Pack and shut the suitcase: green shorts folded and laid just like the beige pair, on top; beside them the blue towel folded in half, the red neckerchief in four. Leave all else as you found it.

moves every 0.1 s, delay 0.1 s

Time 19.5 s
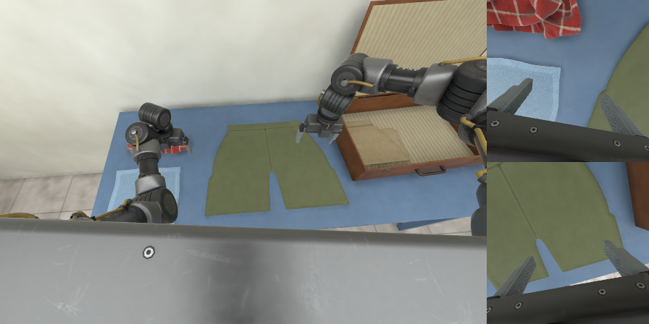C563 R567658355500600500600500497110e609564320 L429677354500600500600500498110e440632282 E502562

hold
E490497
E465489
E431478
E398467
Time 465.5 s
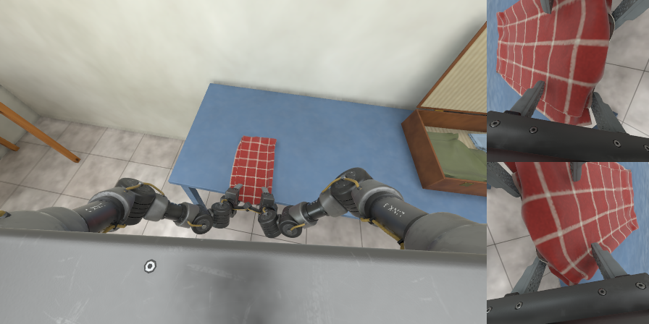C560 R522715328495570572513429570074e574620297 L495717332529570565488570430074e425627292 E503560

R498498489e500503496 L498495487
R498498490500500500486e500503496 L498494488500500500486
R498497490e500502498 L498494490
R499496492500500500493 L498493492500500500493
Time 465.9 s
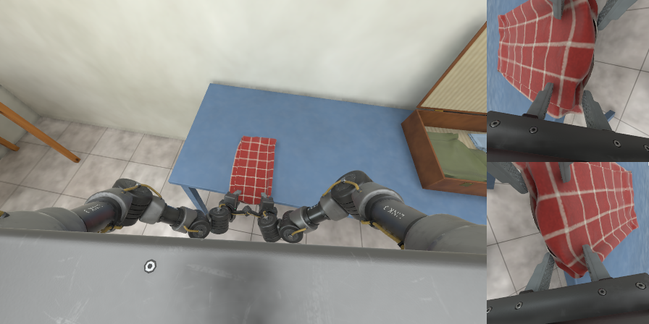C560 R521715324495570572513429570047e575621295 L495715327529570565488570430047e422627291 E503560

R499496494 L499494494
R499496496 L500496496
hold
hold
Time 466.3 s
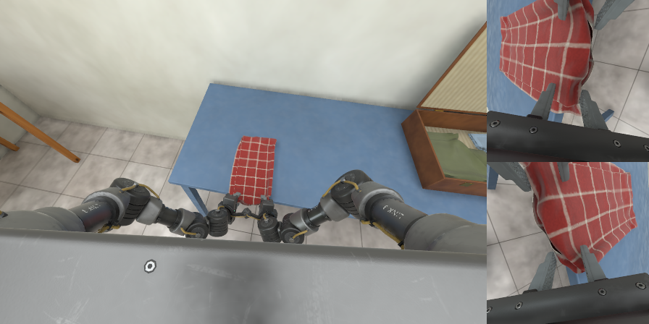C560 R521713321495570572512429570041e575620296 L494713324529570565488570430040e421626291 E503560

hold
R500502501500499500509 L500499500
R499503503500499501528e501503496
R499505505501499501500e502505494
R499506506501498502531e502506493
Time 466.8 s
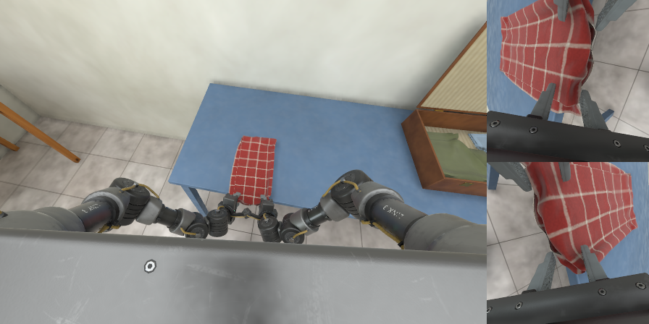C560 R521714322494570572512429570050e575621295 L494713324529570565488570430040e421626291 E503560

R497507508501497502500e502505494
R495506510500497503508e501504494 L500500500
R492506511500498503500e500504494
R491504511500498503494e499504495
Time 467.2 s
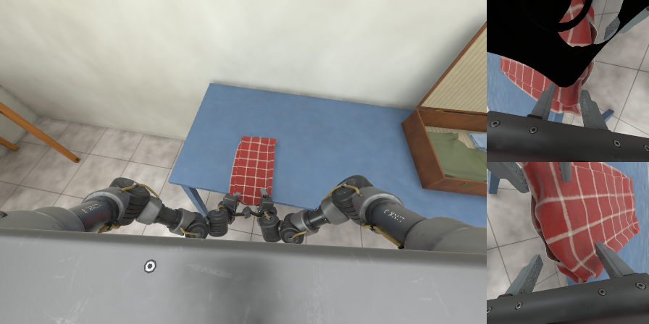C560 R519716325490569572512429569087e575623293 L494713324529570565488570430040e421626291 E503560

R491500511501497502500e499503497
R493497509501497502472e502500499
R495494502e503500499
R497492495500500501478e505501498
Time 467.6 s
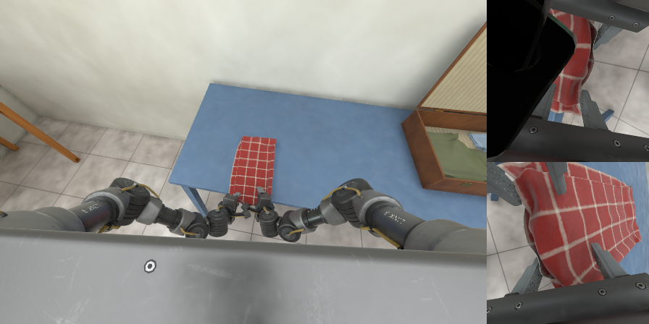C560 R516717330485568572512429569060e576624291 L494713324529570565488570430040e421626291 E503560

R498492491e505501497
R499493492500500500492e504501497
R499495493e503502496
R499496495e503503496
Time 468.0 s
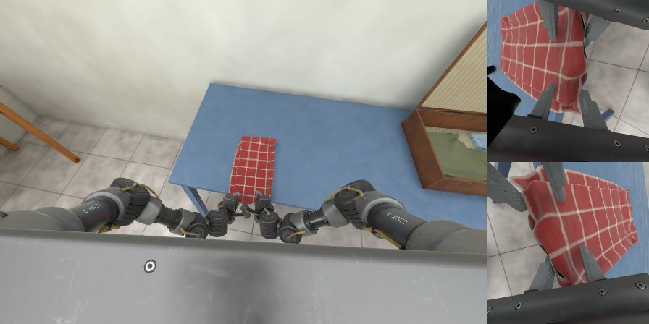C560 R515714327485568572512429569038e577624290 L494713324529570565488570430040e421626291 E503560

R499498497
hold
hold
hold
R500500499500500500490 L500500502501500500490
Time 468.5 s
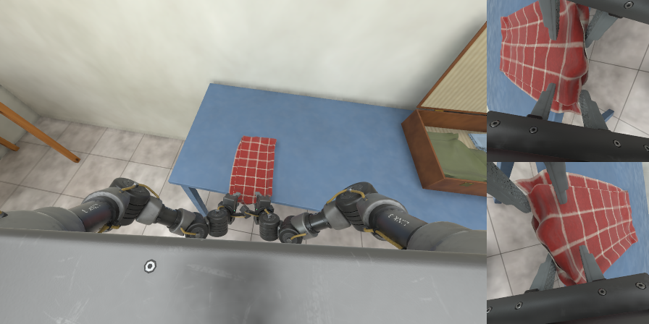C560 R515713326485568572512429569038e578625289 L494713324529570565488570430040e421626291 E503560

R500499498500500500480e502503495 L500499504501500500478
R499498497e503504493 L501498504
R500498496500500500464e503504493 L500497504500501500462
R499497497e503503495 L500497503
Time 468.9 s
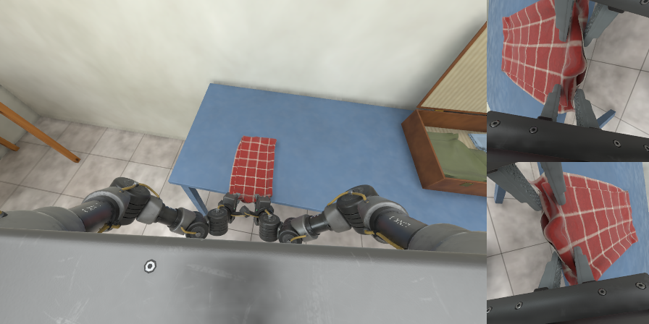C560 R515712325485568572512429569010e579626287 L494712326529570566487571431009e421626292 E503560

R500498497e502503495 L500496502
R500499498
R500499499
hold
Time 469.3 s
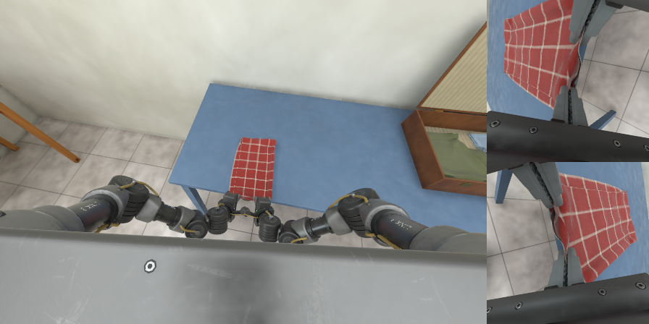C560 R515712324485568572512429569003e580627286 L494712326530570565487571431002e420625292 E503560

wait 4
R500496501499500500500 L500496502
R500492502498500500500 L500492503499499500500
R501487503496500501500 L501487505497499500500
R502484504495501501500 L501484505495500501500e490489512
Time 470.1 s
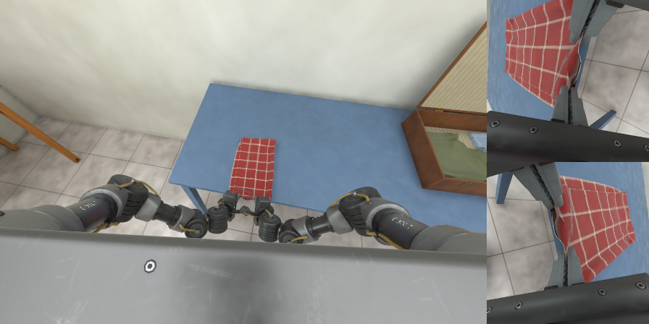C560 R514710324485569571512430570003e581626287 L494710327529570565488571430002e419625293 E503560

R502480507495501501500 L502480507494500501500e488487514
R501477508494500501500 L502478509494500501500e486487512
R502477509493500501500 L502478510493500501500e486489509
R502476510493500502500 L501477510493500501500
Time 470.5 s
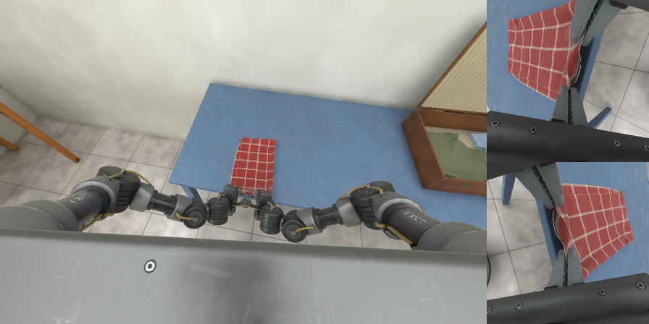C560 R515701327484574565514437576003e590621290 L495701330528575559487564424002e413619298 E503560

R502477510493500502500 L502477511493500501500
R502478510493500502500 L502477511493500502500
R502478511493500501500 L503478512493500502500
R502478512493500501500 L502479513493500501500
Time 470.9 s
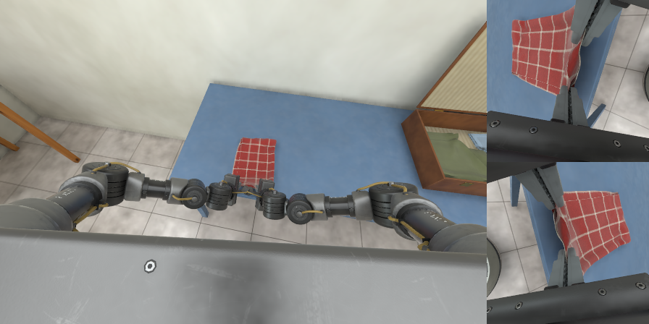C560 R516692331482580557515445582003e598621287 L496692335527581551486556418002e410617300 E503560

R503479514493500501500 L502480513493500501500
R503480514493500502500e497507492 L502480513493500502500
R503479515493500502500e491506496 L502479515493500502500
R503480515493499501500e485506499 L502480515493500502500
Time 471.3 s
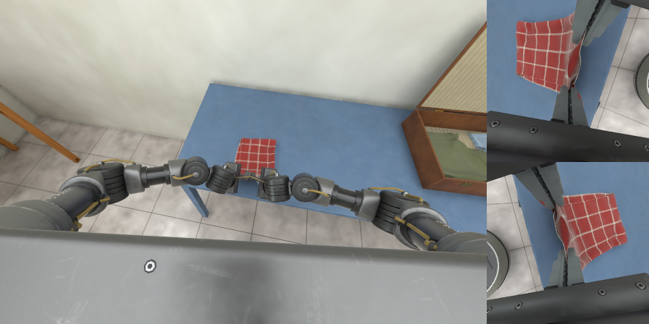C560 R517684336481584550516452586003e598623284 L497684339526586545486549414002e411617300 E503560

R504483514493499500500 L502483514493500502500
R503485513494500500500 L502485512494500502500
R502489510496500500500 L501489510495500501500
R502492507497500500500 L501493506497500501500
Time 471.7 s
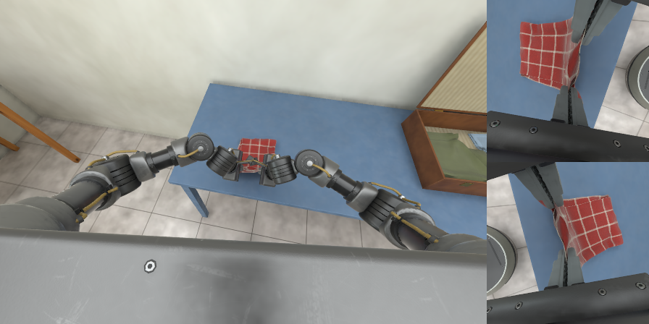C560 R518676343480588542517461591003e591625285 L498676346524590536485540410002e418614305 E503560

L500496503498500501500
L500498501
R500500500
hold
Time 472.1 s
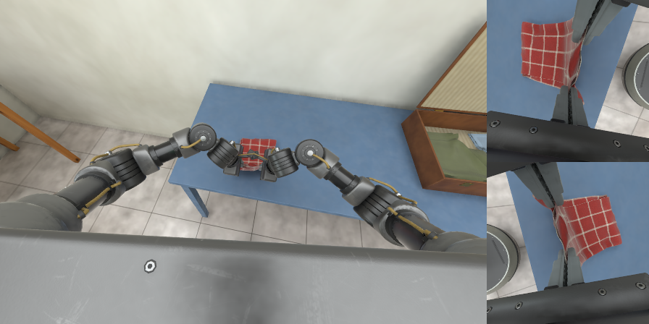C560 R518675344479589540516463591003e589624287 L498675347524591534485538409002e420613307 E503560

hold
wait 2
R501497502499500500500 L501497502
R502493505498500501500 L501494506499500500500
R502488510497500501500 L502489510497500501500
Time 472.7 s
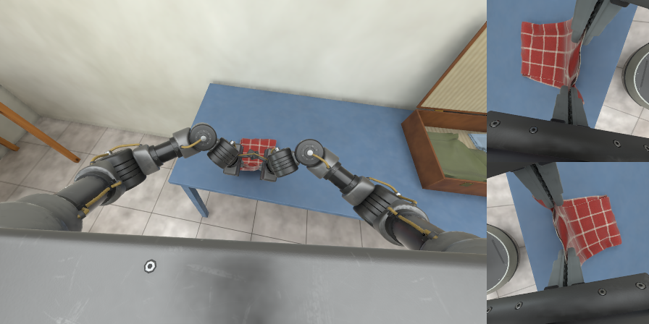C560 R518675344480589540516463591003e589624287 L498674347524591534485538409002e420613307 E503560

R502486513496500501500 L503486513496500501500
R503482515496500500500e493484524 L504482517496500501500
R503480516495500501500e498476529 L504480517495501501500e514475523
R503477517495500501500e500471532 L504477517494501502500e513467526
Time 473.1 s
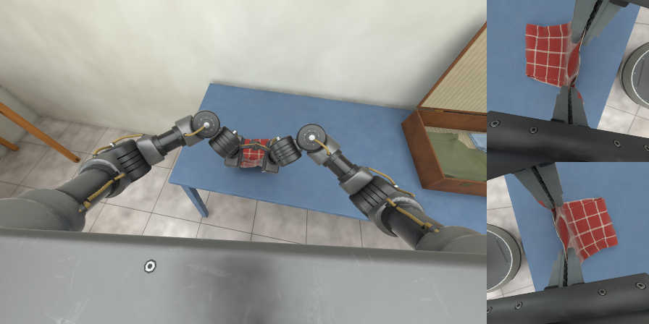C560 R519669349478591536517467593003e586620293 L499669352523593529484533407002e424609312 E503560

R503477516494500501500e501469531 L503477516494500502500e512465525
R503476516494500501500e503466531 L503477515495500501500e511467522
R503477514494500501500e506463529 L503477515495500501500e511467520
R503475514495500501500e506461527 L503476514495500501500e512465519
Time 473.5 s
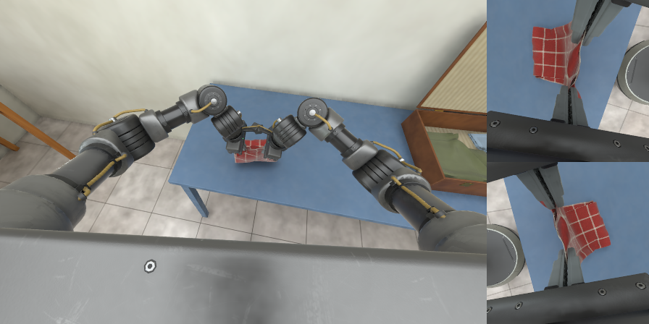C560 R520658357477593528517476595003e587604309 L500658360522595522483525405002e430592324 E503560

R503476513495500501500e504463523 L502476513495500501500e512466516
R502475513495500501500e503463521 L502475512495500501500e511466515
R502475512495500501500e501465519 L502475511495500501500e512466513
R502473512496499501500e500466517 L502474512496500501500e512466512
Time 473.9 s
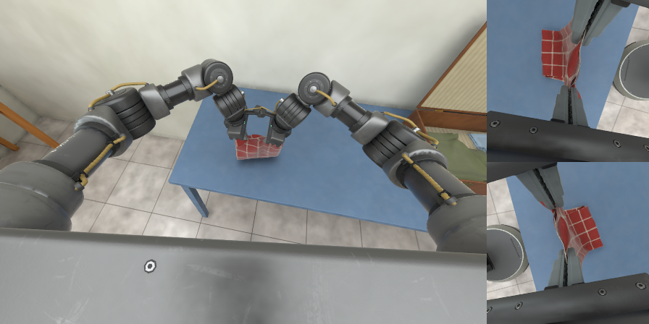C560 R521650361476594522518482597003e588593316 L501650365520597515483519403002e433582329 E503560

R502473513496499501500e499467515 L502473513496500501500e512466510
R502473512496499500500e498467513 L502473512496500501500e512467508
R502473512496499500500e497467512 L502473511496499501500e512467506
R501472510496499501500e497467511 L501473510496499501500e512467504
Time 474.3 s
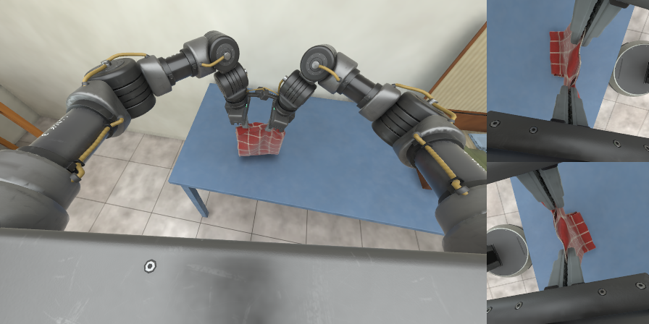C560 R522639367475595517517487598003e588579322 L502639370519598510483513402002e438568333 E503560

R501473509496500501500e497468509 L501473508496499501500e512468503
R500472506496500501500e497468508 L500472506496500501500e511469501
R499472504497499501500e498468506 L499472503497500501500e507470502
R498472501498498500500e498471505 L498472501498499500500e503472501
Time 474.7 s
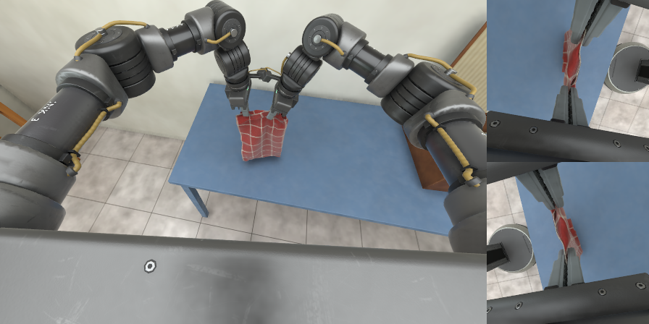C560 R522628370474596511516493598003e587565326 L503628373518598504484507402002e443555334 E503560

R497472499498498500500e498473503 L497472498498498500500e498473501
R496472496498498500500e498473503 L496472495499497500500e494474500
R496471495499498500500e500470501 L495472493499497500500e492472499
R496472494499497500500e499471502 L495472492499498500500e491473498
